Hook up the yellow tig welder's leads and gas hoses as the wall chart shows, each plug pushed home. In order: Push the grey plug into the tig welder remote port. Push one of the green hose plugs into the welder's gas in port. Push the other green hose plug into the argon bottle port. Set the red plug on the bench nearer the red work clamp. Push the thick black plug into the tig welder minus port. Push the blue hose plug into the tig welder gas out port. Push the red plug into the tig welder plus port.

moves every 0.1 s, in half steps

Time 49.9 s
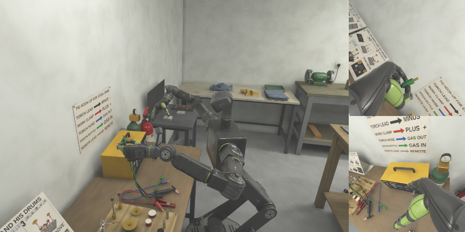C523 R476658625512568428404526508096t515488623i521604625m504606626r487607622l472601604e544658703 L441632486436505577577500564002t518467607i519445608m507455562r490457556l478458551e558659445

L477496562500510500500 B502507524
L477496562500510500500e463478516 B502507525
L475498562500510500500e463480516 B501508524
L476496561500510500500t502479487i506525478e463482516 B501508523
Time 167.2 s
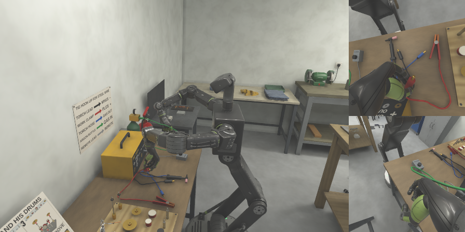C523 R493709677523591535536525410015t517526607i517569608m506543574r490540566l479539560e536636703 L459706541450583474421444473015t516468624i521437626m504439625r487444622l473442609e503635490

L494506479508436485500
L493506477514436482500
L493506477517438480500
L490508476521440479500
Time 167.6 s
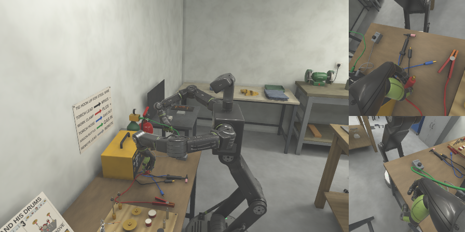C523 R493709677523591535536525410015t517526607i517569608m506543574r490540566l479539560e536636703 L459708536477591467437460434015t515468624i521437626m504439625r487444622l473442609e503639488

L486510476524442481500
L480510477528442484500
L475510477529442486500
L471516477532444493500
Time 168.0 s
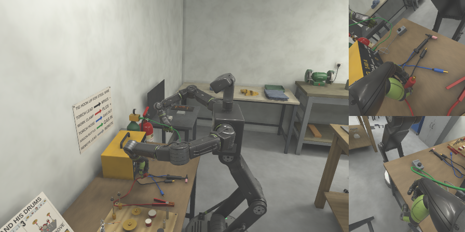C523 R493709677523591535536525410015t517526607i517569608m506543574r490540566l479539560e536636703 L454711532501598482469483406015t515468624i521438626m504438625r487444622l473442609e506645483

L469526477536450505500
L480542481531464527500t504487496
L494556487521478548500t505485495i499510496
L504556496512490556500i499511496m500503499e562522445
